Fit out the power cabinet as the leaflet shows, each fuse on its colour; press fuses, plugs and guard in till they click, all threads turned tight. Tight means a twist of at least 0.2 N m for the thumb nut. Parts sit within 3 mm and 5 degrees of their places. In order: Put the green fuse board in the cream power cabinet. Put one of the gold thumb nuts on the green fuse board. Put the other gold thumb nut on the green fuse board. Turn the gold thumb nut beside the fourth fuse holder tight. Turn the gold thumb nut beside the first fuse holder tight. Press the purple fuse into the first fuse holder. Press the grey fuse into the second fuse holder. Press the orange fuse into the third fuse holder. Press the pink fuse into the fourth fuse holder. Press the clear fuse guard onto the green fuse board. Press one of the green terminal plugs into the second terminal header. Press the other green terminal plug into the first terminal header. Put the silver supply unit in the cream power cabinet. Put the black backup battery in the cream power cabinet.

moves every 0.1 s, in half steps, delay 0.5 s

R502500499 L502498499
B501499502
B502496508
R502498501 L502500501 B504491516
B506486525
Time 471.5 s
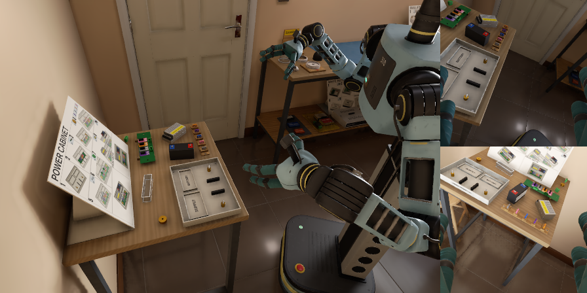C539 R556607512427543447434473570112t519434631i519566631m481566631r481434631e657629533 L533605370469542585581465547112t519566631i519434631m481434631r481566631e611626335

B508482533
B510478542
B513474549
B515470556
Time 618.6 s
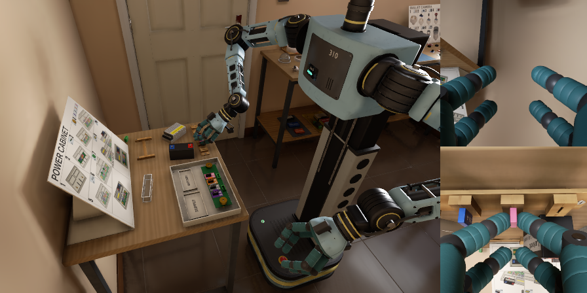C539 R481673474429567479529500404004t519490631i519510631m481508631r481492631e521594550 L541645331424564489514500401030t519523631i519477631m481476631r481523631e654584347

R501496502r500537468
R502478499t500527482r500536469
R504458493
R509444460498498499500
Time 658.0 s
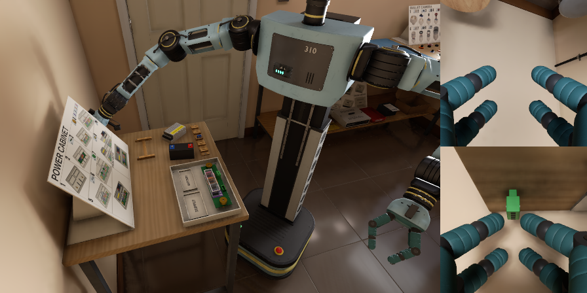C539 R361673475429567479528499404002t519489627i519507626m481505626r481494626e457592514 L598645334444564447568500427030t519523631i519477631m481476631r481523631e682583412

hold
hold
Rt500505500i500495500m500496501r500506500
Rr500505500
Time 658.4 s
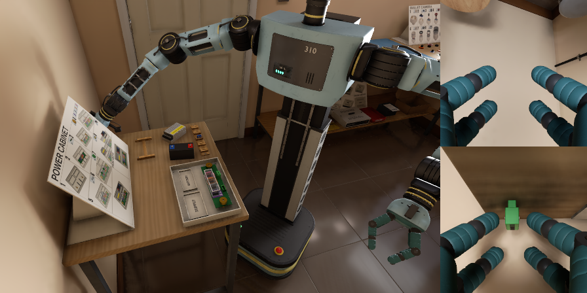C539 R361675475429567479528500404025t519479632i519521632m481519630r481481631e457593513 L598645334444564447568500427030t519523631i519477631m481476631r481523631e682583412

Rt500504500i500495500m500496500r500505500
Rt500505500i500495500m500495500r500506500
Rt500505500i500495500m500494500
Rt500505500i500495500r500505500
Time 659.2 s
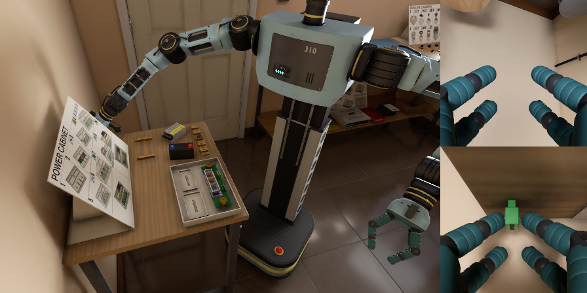C539 R361674475429567479528500404010t519487631i519514631m481514631r481488631e457593513 L598645334444564447568500427030t519523631i519477631m481476631r481523631e682583412

Rt500509496i500487495m500490494r500510494
Rt500513494i500481491m500484490r500517490
Rt500513494i500480490m500483490r500518489
Rr500517490e504512507
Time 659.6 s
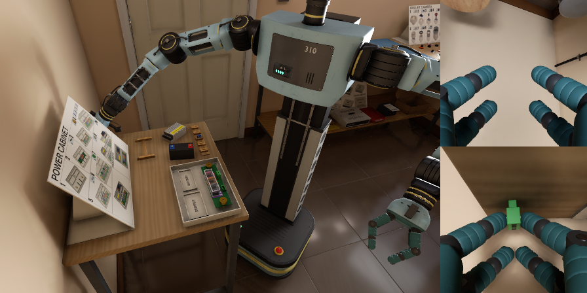C539 R361674475429567479528500404010t519487631i519513632m481508632r481494632e457593514 L598645334444564447568500427030t519523631i519477631m481476631r481523631e682583412

Re508522512
Re513528517
R501498502e512528513
Re514530510
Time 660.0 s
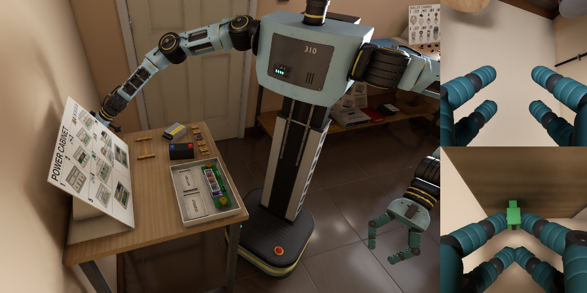C539 R361674475429567479528500404006t519489630i519511631m481506630r481495630e457593513 L598645334444564447568500427030t519523631i519477631m481476631r481523631e682583412

Re515530508
Re517532507
Re516534505
R501498502e518536503
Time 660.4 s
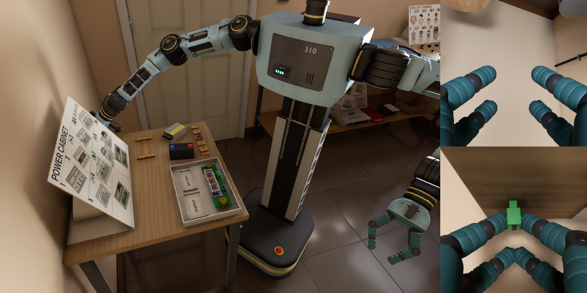C539 R362674474429567479528499404005t519490630i519511631m481506630r481496630e458597516 L598645334444564447568500427030t519523631i519477631m481476631r481523631e682583412

Re521540500
Re522542497
Re525544492
R499496502e525544486
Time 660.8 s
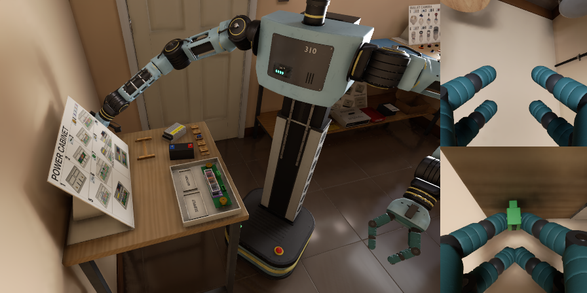C539 R361674474429567479528500404005t519490630i519511631m481506630r481496630e461602517 L598645334444564447568500427030t519523631i519477631m481476631r481523631e682583412

Re525544480
Re528546475
R503494503501500502500e525538480
R506480505501496502500e518522499
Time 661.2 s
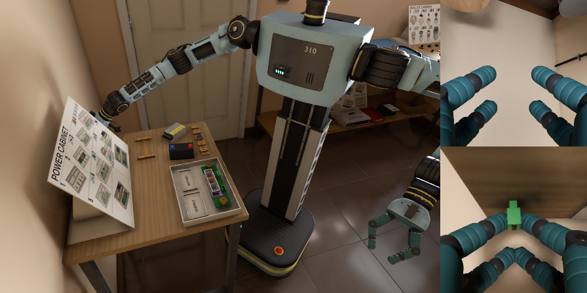C539 R362674474429567479528499404005t519490630i519511631m481506630r481496630e464609517 L598645334444564447568500427030t519523631i519477631m481476631r481523631e682584412

R513462509499488502500e514504533
R534454515498472501500
R563456523496458499500
R597462529496446499500
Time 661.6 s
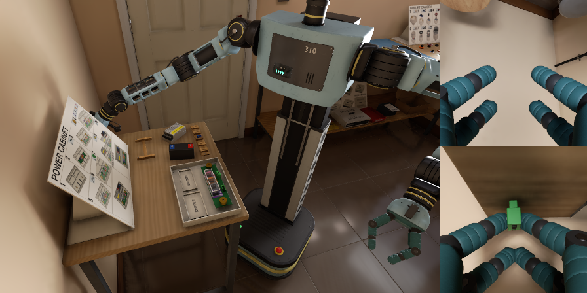C539 R361674474429567478529499404005t519490630i519511631m481506630r481496630e469616514 L598645334444564447568500427030t519523631i519477631m481476631r481523631e682584412

R621470532495442497500e554456636
R635480532497440497500e567464618
R631490533497442497500
R618502531497442497500
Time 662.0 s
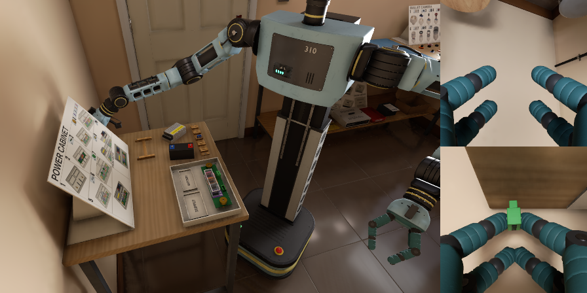C539 R365669476431567472537499407005t519490630i519511631m481506630r481496630e472616524 L598645334444564447568500427030t519523631i519477631m481476631r481523631e682583412

R596512527497448497500
R566524518497456497500
R541532511497468497500
R520534504
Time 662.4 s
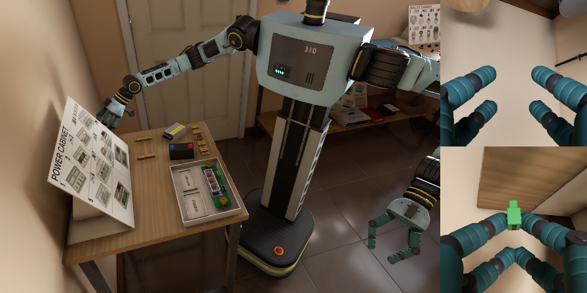C539 R385664482445567450565498424005t519490630i519511631m481506630r481496630e483610546 L598645335444564447568500427030t519523631i519477631m481476631r481523631e682583412

R509530501
R504518499
hold
hold
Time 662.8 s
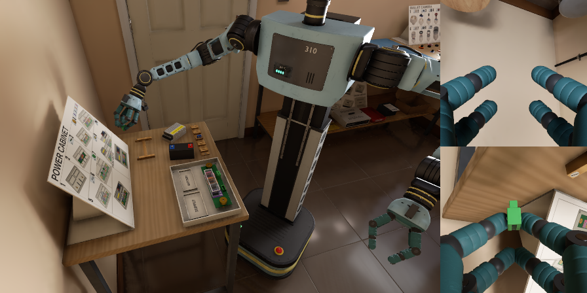C539 R400666486462567436584496446005t519490630i519511631m481506630r481496630e490612549 L598645335444564447568500427030t519523631i519477631m481476631r481523631e682583412

hold
hold
R500502500498502501500
R500506500
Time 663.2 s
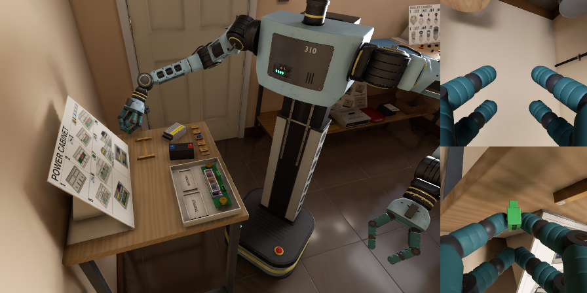C539 R402671486466567434587495451005t519490630i519511631m481506630r481496630e490614548 L598645334444564447568500427030t519523631i519477631m481476631r481523631e682583412

R500510500
R500510500
R500512500
R502512499
R502512501
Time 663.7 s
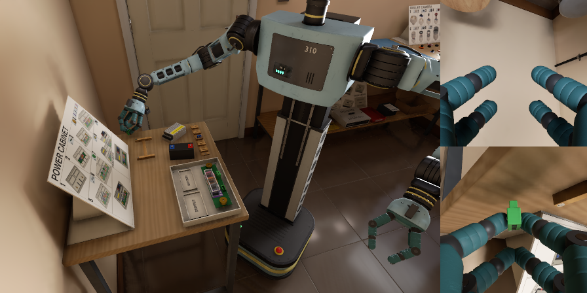C539 R402671486466566434586495450005t519490630i519511631m481506630r481496630e490614547 L598645334444564447568500427030t519523631i519477631m481476631r481523631e682583412

R502510501
hold
hold
Rt500510496i500483492m500486492r500514492
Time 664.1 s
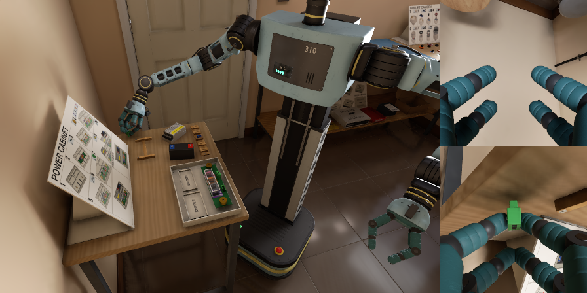C539 R402674486465566433586495450005t519490630i519511631m481506630r481496630e490616546 L598645334444564447568500427030t519523631i519477631m481476631r481523631e682583412

Rt500504498i500493497m500494497r500506497
Rt500499500i500501500m500501500r500499500
Rt500497500i500503500m500503500r500497500
Rt500496500i500504500m500504500r500496500
